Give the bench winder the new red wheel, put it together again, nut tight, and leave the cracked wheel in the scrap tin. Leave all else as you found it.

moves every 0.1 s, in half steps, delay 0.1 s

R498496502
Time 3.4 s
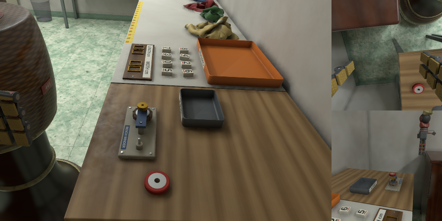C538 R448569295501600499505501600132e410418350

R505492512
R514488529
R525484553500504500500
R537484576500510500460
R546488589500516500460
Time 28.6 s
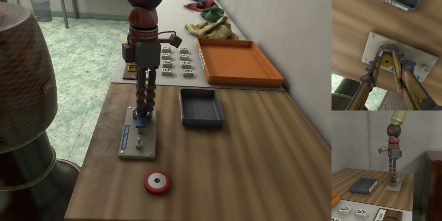C538 R492594380500600500542500409026e446431389

R498496502502390500493
R498496502502390500500
R498496502502390500500
R498496502502390500504
R498496502502390500500
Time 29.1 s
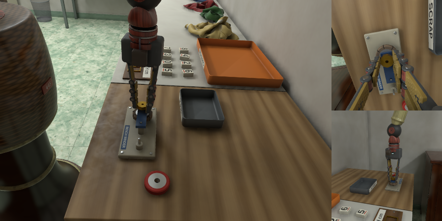C538 R491594380500600499600500498026e445431389

R498496502502390502500
R498496502502390502500
R496496502502390500500
R496496502502390500500
R496496502502390502500
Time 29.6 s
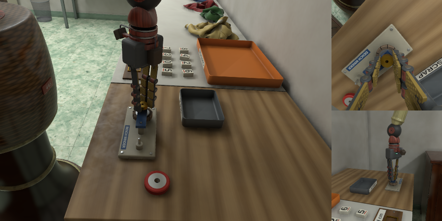C538 R492594380501600500554500584026e445431388

R496496504502390502500
R496496504502388500500
R496496502502388500500
R496496502502390502500
R496496502502390502500
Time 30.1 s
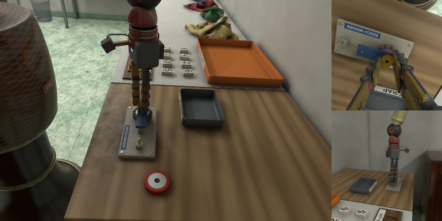C538 R492594380501600500456501590026e445431389

R496496502502390502500
R496496502502390500500
R496496502502390500500
R496496502502390502500
R496496502500390502500
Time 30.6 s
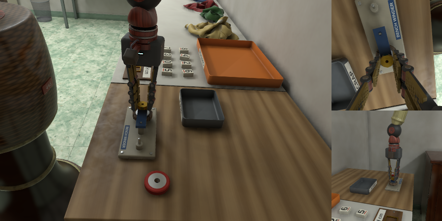C538 R492594380501600500400501509026e445431388

R496496502500390500500
R496496502502390500500
R496496502502390502500
R496496502502398502500
R496496502500436500500
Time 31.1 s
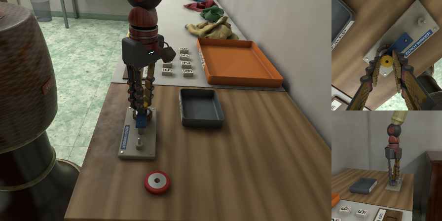C538 R492594380500600500432500426026e445431389

R496496502500476500500
hold
hold
R498496500500500500500
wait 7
R498496500500500500510
R498496500500500500509
R496496500500502500500
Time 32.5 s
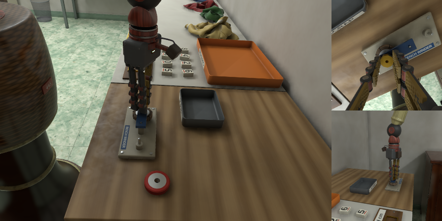C538 R492594380500600499456500410026e445431389

hold
R498498500502510500500
R500498500500548500500
R500498498500586500500
R498496500500604500500
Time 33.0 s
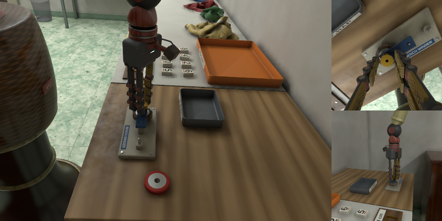C538 R491594380500600500442500418035e445431389

R496496500500608500500
R498496500498608500500
R498498498498608500500
R500498500498608500500
R498498500500608500500
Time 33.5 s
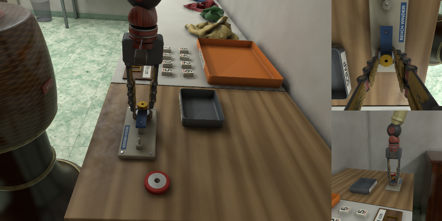C538 R491594380500600500400500504035e445431389

R498496500500608500500
R498496498500608500500
R500496498498608500500
R498498498498608500500
R498498500498608500500
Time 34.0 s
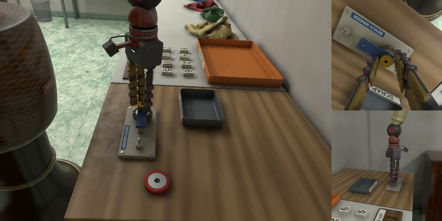C538 R491594380500600500450500587035e445431389

R498496500500608500500
R498496500500608498500
R498496498498608498500
R498498500498608500500
R498498500500608500500
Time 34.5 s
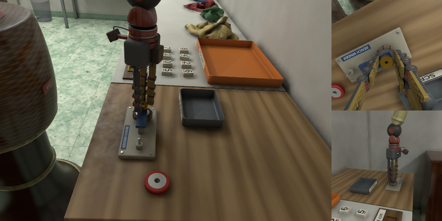C538 R491593380500600500547500588035e445431389

R498498500500608500500
R498496498500608500500
R498496498500608500500
R498496500498608500500
R498498500498608500500
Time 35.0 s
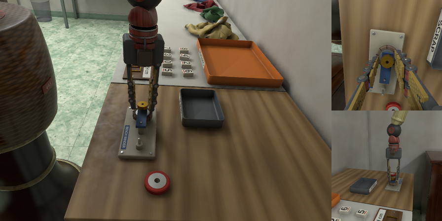C538 R491593380500600500600500507035e445431388

R498498500500608498500
R498498500500608498500
R498496500498608500485
R498496498498604500500
R498498498500594500500
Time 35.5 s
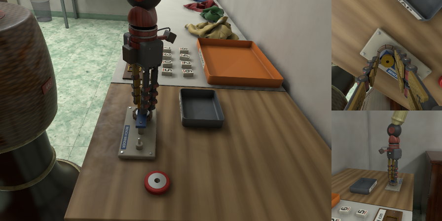C538 R491594380500600500567500425035e445431389

R498498500500560500500
R498498500500516500500
R498496500500460500500
R496496502500414500500
R496496502502394500500
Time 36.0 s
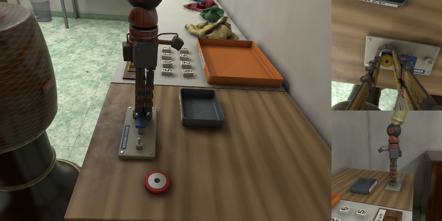C538 R492594380500600500529500404026e445431389

R498496502502390500493
R498496502502390500504
R498496502502390500500
R498494502502390500500
R498494502502390502500
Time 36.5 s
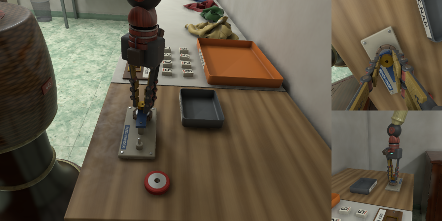C538 R492594380500600499596499473026e445431389

R496494502502390502500
R496494502502392502500
R496494502502392502500
R496494502502390502500
R496494502502390500500
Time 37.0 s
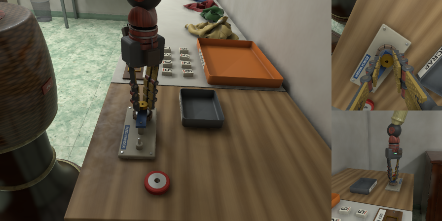C538 R492594380500600500574500567026e444431389

R496494502502390500500
R496494502502390502500
R496494502502390502500
R496494502502390502500
R496494502502390500500
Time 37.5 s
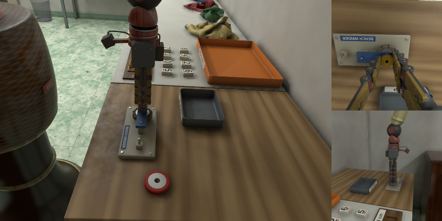C538 R492594380500600500482500598026e444431389

R496494502502390500500
R496494502502392502500
R496494502500392502500
R496492502500390502500
R496492502502390502500
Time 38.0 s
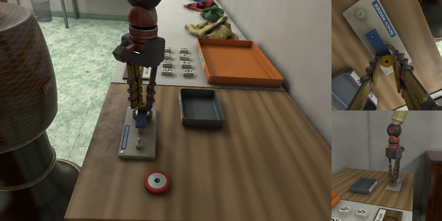C538 R492593380501600499407501537026e444431389

R496492502502390502500
R496492500502390502500
R496492500500390500500
R496496500502392500500
R498498500502400500500
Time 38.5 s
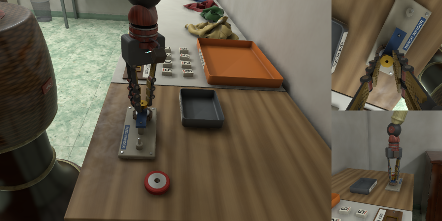C538 R491593380500600500420500440026e444430389

R498496500500436500500
R498492500
hold
hold
hold
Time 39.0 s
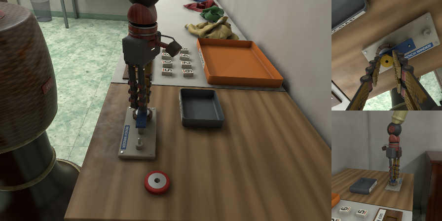C538 R491592380500600499457500410026e444430389

R500486504
R501476510500502500500
R503478516500514500500
R505488522500528500500
R512496533500542500500
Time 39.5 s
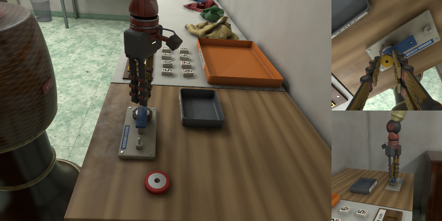C538 R492589383500600499450500413026e442428390

R517498547500554500500
R517498555500560500500
R518496559502564500500
R518498557502566498500
R515500549500564498500
